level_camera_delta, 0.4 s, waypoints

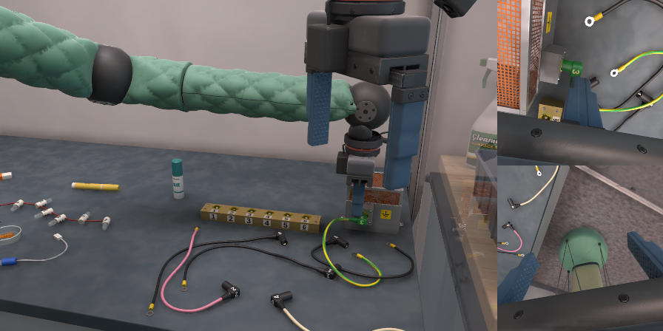R 95 149 410, 0 100 0, 40 0 -91, 110. L 210 424 831, 0 100 0, -25 0 -97, 0. Camera 496, 0 37 93, 100 1 0

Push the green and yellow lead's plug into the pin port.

R500500500500500500500 L508518481
